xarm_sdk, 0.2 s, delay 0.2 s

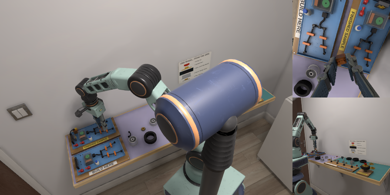R 557 158 132, -1 -1 -100, 98 20 -1, 25. Base. Camera -187 396 1005, 57 -43 -70, -68 -72 -11
arm.set_servo_cartesian([556.9, 157.7, 131.6, -179.3, 0.6, 101.6])
arm.set_gripper_position(151)
base.move(0.0, 0.0, 0.0)

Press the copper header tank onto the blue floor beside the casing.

arm.set_servo_cartesian([561.5, 243.2, 132.9, -179.7, 0.0, 136.4])
arm.set_gripper_position(77)
base.move(-0.1, -0.2, 0.0)
